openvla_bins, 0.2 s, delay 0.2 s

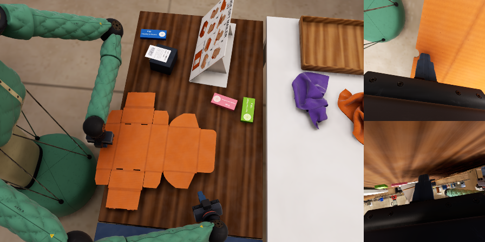R 79 313 1425, -24 -48 85, -96 25 -12, 0. L -360 111 1570, 1 42 91, 99 9 -5, 0. Base. Camera 1480, 0 -42 -91

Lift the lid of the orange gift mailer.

129 109 155 128 118 107 0 128 128 128 128 128 128 1 128 128 128
